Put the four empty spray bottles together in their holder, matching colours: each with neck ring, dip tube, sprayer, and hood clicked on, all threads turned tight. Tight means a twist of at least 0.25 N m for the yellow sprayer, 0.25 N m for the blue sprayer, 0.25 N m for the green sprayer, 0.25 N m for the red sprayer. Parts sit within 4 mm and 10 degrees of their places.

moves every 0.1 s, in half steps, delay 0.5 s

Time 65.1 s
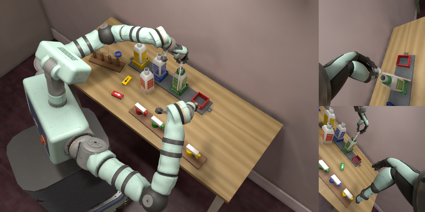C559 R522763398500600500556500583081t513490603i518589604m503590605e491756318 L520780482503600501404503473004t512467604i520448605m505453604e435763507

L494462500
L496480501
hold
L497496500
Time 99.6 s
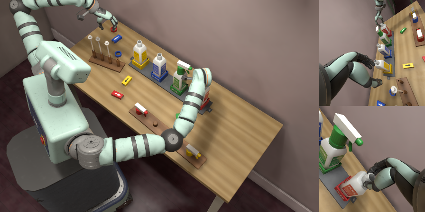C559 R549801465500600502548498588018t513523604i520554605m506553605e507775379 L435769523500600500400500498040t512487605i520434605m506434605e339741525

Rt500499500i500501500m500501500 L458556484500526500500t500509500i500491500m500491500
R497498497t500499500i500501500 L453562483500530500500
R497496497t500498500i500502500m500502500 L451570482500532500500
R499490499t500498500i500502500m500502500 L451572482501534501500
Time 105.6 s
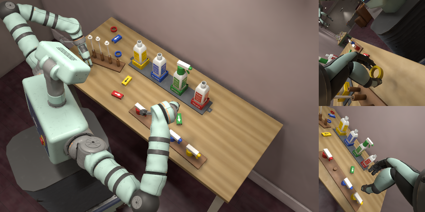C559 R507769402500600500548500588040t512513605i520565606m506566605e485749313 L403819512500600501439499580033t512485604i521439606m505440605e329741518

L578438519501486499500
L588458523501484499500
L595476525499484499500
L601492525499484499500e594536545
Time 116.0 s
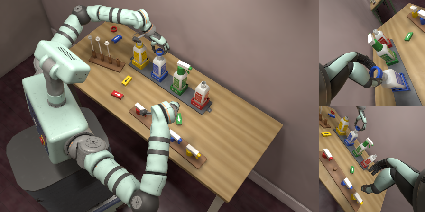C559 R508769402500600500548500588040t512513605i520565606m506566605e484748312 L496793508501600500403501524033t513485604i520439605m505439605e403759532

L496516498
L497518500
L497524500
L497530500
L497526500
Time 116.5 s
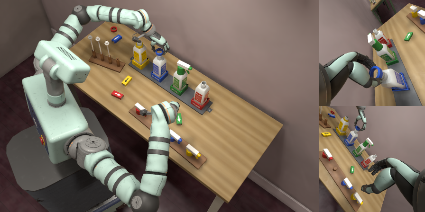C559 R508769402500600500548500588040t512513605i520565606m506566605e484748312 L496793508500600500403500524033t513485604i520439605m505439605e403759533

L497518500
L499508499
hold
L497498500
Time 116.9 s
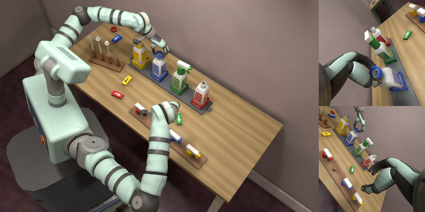C559 R508769402500600500548500588040t512513605i520565606m506566605e484749312 L496798508499600499403500524033t513485604i520439605m505439605e403760533

hold
Lt500492499i499503499m500504499
L497498500t500497500i500501500m500502500
Lt500501500i500499500m500499500
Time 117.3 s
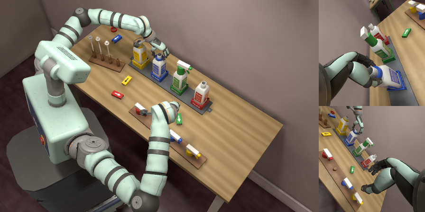C559 R508769402500600500548500588040t512513605i520565606m506566605e484749312 L496803508499600499403500524033t513485604i520439605m505439605e403763533

Lt500501500i500499500m500499500
Lt500502500i500498500m500498500
L497494500t500502500i500497500m500497500
L497488500t500505500i500493500m500494500
L497474500t500505500i500492500m500493500
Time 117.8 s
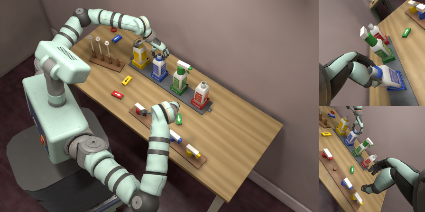C559 R508769402500600500548500588040t512513605i520565606m506566605e484749312 L496803508499600499403500524034t513485604i520439605m505438605e403763533

L496460498
L486450502500494500500
L468448507500490500500
L442458517500486500500
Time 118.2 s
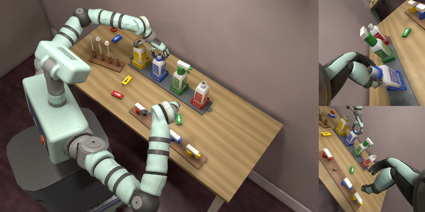C559 R508769402500600500548500588040t512513605i520565606m506566605e484749312 L496803508499600499403500524038t513488604i520437605m505436606e403763533

L421472523500482500500
L408484526500480500500
L402490529500480500500
L402492529500482500500
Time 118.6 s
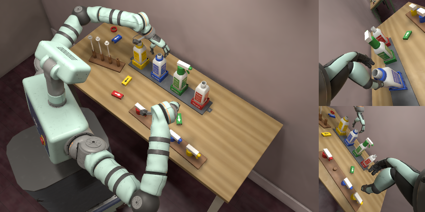C559 R508769402500600500548500588040t512513605i520565606m506566605e484749312 L495796508499600499403500522050t513492604i520429605m505429606e402759533

L404494527499482501500
L404496527500480503500
L402494529500480503500
L402494529500480503500
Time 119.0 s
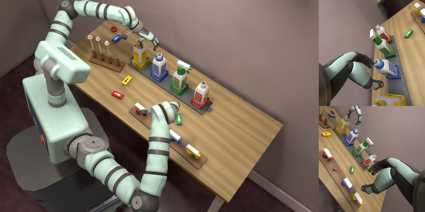C559 R508769402500600500548500588040t512513605i520565606m506566605e484749312 L480790512500600499400500510050t513492604i520429605m505429606e386754537

L405494529500480500500
L408498526500482500500
L417504524500484503500
L435514518500486503500
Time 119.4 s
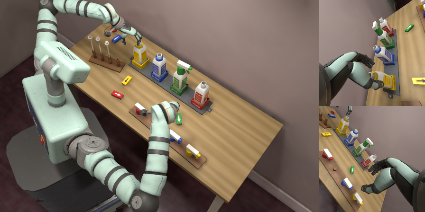C559 R508769402500600500548500588040t512513605i520565606m506566605e484749312 L459789519501600500400501495051t513492604i520429605m505429606e364750537

L457520512501490501500
L478516506500494500500e482504489
hold
hold
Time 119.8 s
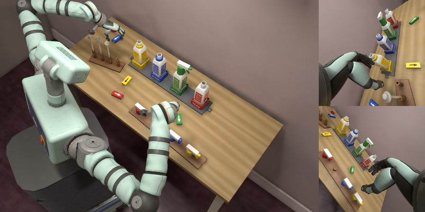C559 R507769402500600500548500588040t512513605i520565606m506566605e484749312 L438788525501600500402501481051t513492604i520429605m505429606e341745529

hold
hold
hold
hold
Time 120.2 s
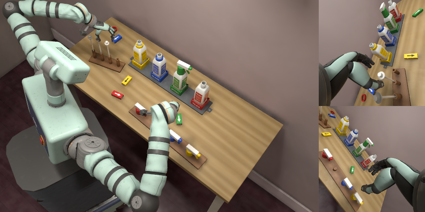C559 R507769402500600500548500588040t512513605i520565606m506566605e485749313 L428792528501600500404501473051t513492604i520429605m505429606e332744522

hold
hold
hold
hold
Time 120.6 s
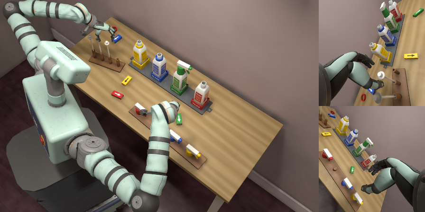C559 R508769402500600500548500588040t512513605i520565606m506566605e485749313 L428792528501600500404501472051t513492604i520429605m505429606e332744522

hold
L500510497t499493500i500505500m500506500
L501524499t499487500i500511500m500511500
L500524500t500488500i500512500m500512500
L497516500t500498500i500501500m500502500
L497508500t501494499i500503499m500504499
L499504499t500497500i500503500
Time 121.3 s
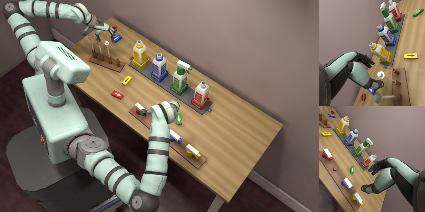C559 R507769402500600500548500588040t512513605i520565606m506566605e485749313 L428793528501600500404501473050t513492604i520429605m505429606e332744522

hold
Lt500501500i500501500m500501500
Lt500498500i500502500m500501500
Lt499500500i500501500
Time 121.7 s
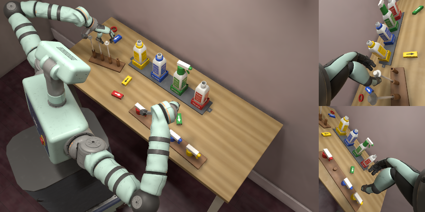C559 R508769402500600500548500588040t512513605i520565606m506566605e485749313 L429798528500600500404500473031t513482604i520438606m505439606e332745523

Lt500500501
Lt500501500
Lm500499500
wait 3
Lt500495500i500505500m500504500
hold
Li500506500m500504500
Lt500496500i500506500m500504500
Lt500496500i500506500m500504500
Lt500496500i500506500m500504500
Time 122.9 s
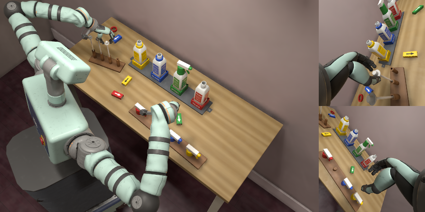C559 R507769402500600500548500588040t512513605i520565606m506566605e485749313 L429798528500600500404500473024t513479604i520443605m505442605e333745523

Lt500496500i500506500m500504500
Lt500501500i500501499m500504500
Lt500497499i499503499m500501500
Lt501492498i499504499m500501499
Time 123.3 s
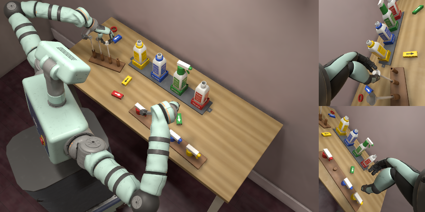C559 R507769402500600500548500588040t512513605i520565606m506566605e485749313 L429798528500600500404500473013t513474604i520449606m505447605e333745523

Lt501488496i499505498m500502498
Lt501491497i499504498
L497488500i499504498m500505498
L496470498t501493498
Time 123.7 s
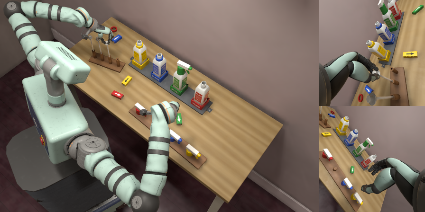C559 R507769402500600500548500588040t512513605i520565606m506566605e485749313 L429798528501600500404500473007t513472605i521454606m505451605e333745523

L497452497
L499438499t501492498
L506426497501496501500
L517420492500488503500
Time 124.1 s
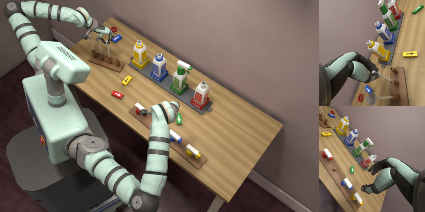C559 R508769402500600500548500588040t512513605i520565606m506566605e485749313 L429798528500600500404500473004t513470604i520456605m505450605e333745523

L536422486500482500500t501491497m500506498
L561434481500480500500t501490497i499504499
L575444476500478500500i499505499m499507497
L581448473501478499500e620496538
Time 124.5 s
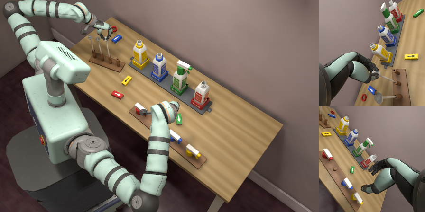C559 R507769402500600500548500588040t512513605i520565606m506566605e485749313 L429789528501600500404501472004t513470604i520456605m505450605e332744522

L581450470501478499500e619486522
L580450469501478499500e620480508
L581452470501478499500e614474495
L581452470501478499500
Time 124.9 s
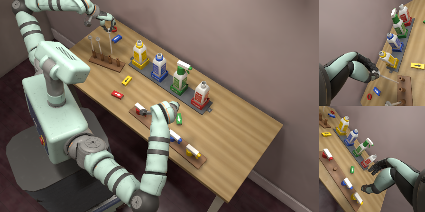C559 R507769402500600500548500587040t512513605i520565606m506566605e485749313 L437773525499600500408499461004t513470604i520456605m506450605e344745529

L578456473501478499500
L574460474500480497500
L564470478500484497500
L552484483501486499500
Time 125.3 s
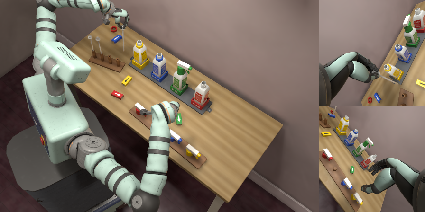C559 R508769402500600500548500587040t512513605i520565606m506566605e484749313 L455762520499600500416499446002t513469604i521457605m505451605e370742535

L532494490501490499500
L510498496
L499498501
hold
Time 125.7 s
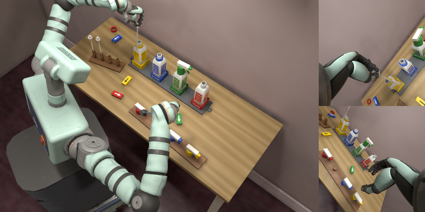C559 R508769402500600500548500587040t512513605i520565606m506566605e484749313 L473753514499600500425499433002t513469604i521457605m504451605e392735529

hold
hold
hold
hold
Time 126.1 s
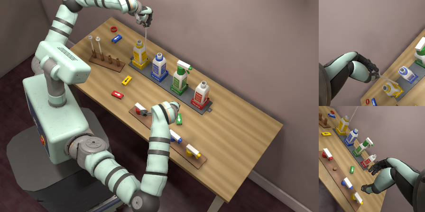C559 R508769402500600500548500588040t512513605i520565606m506566605e484749312 L481751511499600500430500428002t513469604i521457605m504451605e401732524

hold
hold
hold
hold
L496496501
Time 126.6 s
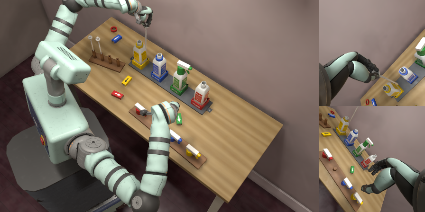C559 R508769402500600500548500588040t512513605i520565606m506566605e484749312 L481751511500600500430500428002t513469604i521457605m504451605e401732524

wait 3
L483498520500500497500
L469498544500500494500
L462498553500500494500
L463498555500500494500
L466500552
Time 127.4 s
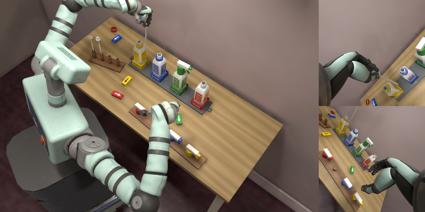C559 R508769402500600500548500588040t512513605i520565606m506566605e484749312 L481751511500600500430500428002t513469604i521457605m504451605e400732524

L469504546
L479508530
L489508512
Lt500490497i498503499m500508496
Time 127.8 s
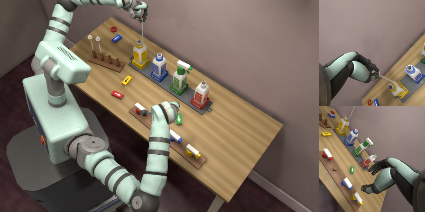C559 R508769402500600500548500588040t512513605i520565606m506566605e484749312 L475751520504600500430503428002t513469604i521457605m504451605e393735528

hold
hold
L497498500
L497498500
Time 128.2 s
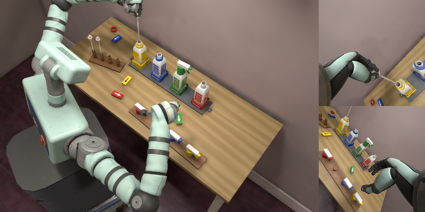C559 R508769402500600500548500588040t512513605i520565606m506566605e484749312 L470753529504600501430504428002t513469604i521457605m504451605e385738532

hold
hold
hold
hold
hold
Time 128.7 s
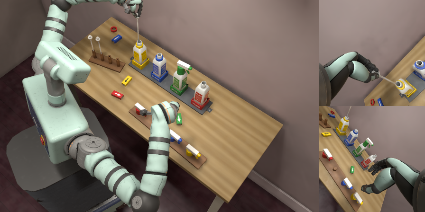C559 R508769402500600500548500588040t512513605i520565606m506566605e484749312 L470754529504600501430503428003t512470604i520457606m504451605e385738532

L499496499
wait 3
L500500494
L503502492
L502506493
L499512499
L497520500
L497528500
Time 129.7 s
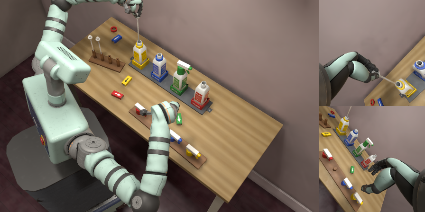C559 R508769402500600500548500588040t512513605i520565606m506566605e484749312 L470754529504600501430503428003t512470604i520457606m504451605e385738532

L496550501
L496572501
L496590501
L496596501
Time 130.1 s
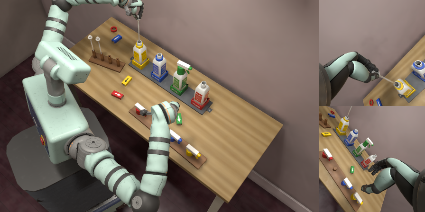C559 R508769402500600500548500588040t512513605i520565606m506566605e484749312 L471756528504600501430504428003t512470604i520457606m504451605e386739532

L494594503
L496586501
L496566498
L496542498
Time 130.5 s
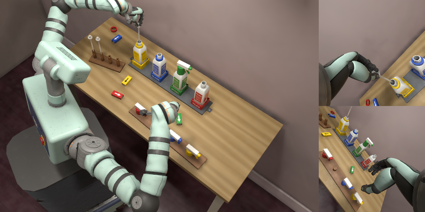C559 R508769402500600500548500588040t512513605i520565606m506566605e484749312 L471770528504600501430504428003t512470604i520457606m504451605e384743534

L497522500
L497512500
hold
Lt500490496i500502498
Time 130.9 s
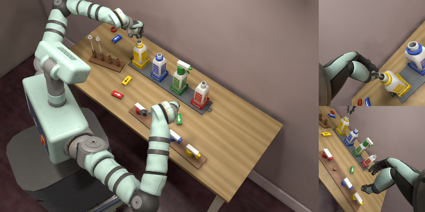C559 R508769402500600500548500588040t512513605i520565606m506566605e484749312 L470790529504600501430504428003t512470604i520457606m504451605e382752537

hold
hold
Lt499492498i499501500m500507497
Lt499495499i500501500m500504498
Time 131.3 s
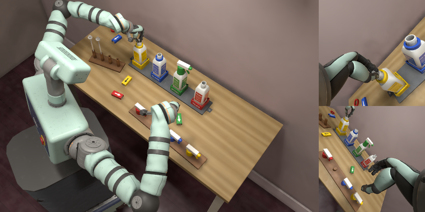C559 R508769402500600500548500588040t512513605i520565606m506566605e484749312 L470795529504600501430504428003t512470604i520457606m504451605e381754538

L497498500t500498500i500501500m500502500
Lt500500499i500500499m500499500
Lt500501500i500499500m500499500
Lt500502500i500498500m500498500
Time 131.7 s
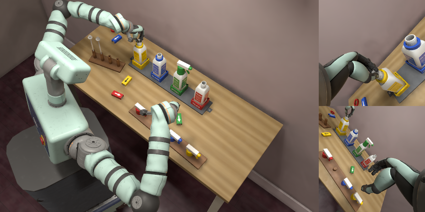C559 R508769402500600500548500588040t512513605i520565606m506566605e484749312 L470796529504600501430503428003t512469604i520457605m505451605e381754538

L500494500t500502500i500497500m500498500
L499490499t500506500i500492500m500494500
L496476498499502499500t501507500i500488500m500493500
L489462499500506500500m501496500
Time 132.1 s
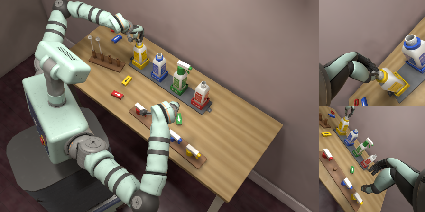C559 R508769402500600500548500588040t512513605i520565606m506566605e484749312 L470795529504600501430504428005t512471604i520456605m504449605e381754538

L467462502500512500500
L443470505500516500500t500501500
L422482508500520503500
L409492512500524503500
